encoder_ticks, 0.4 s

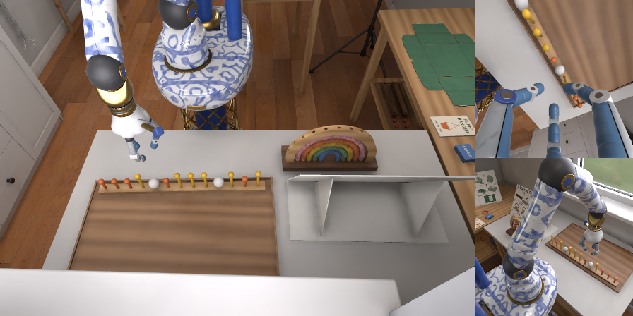R joints 31 22 23 120 -12 40 58, 439 -71 190, 0 1 -100, 53 -85 -1, 36, tips 0 -27 147, 23 13 147, -22 13 147. Torso joints 566. Base. Camera 939 229 836, -59 -6 -81, -4 100 -4
2396,2300,2307,3415,1909,2503,2709,36,0,-27,147,23,13,147,-22,13,147,566,0,0,2048

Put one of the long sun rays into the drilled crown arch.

2396,2429,2245,3366,1850,2419,2691,36,0,-26,147,22,13,147,-22,13,146,566,0,0,2048
